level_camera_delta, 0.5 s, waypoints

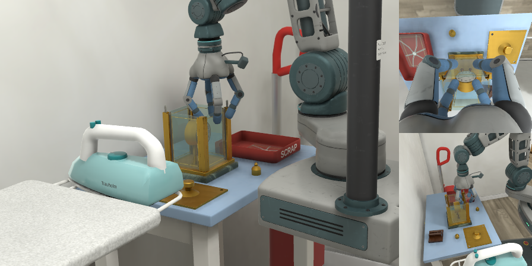R 20 398 1631, 3 100 -1, -99 3 -14, 52, tips 0 -36 157, 35 0 158, 0 36 157, -36 0 157. Base. Camera 560, -1 26 96, 100 4 0

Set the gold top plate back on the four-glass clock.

R491457481t500499500i500500500m500500500r499500500 B500500500
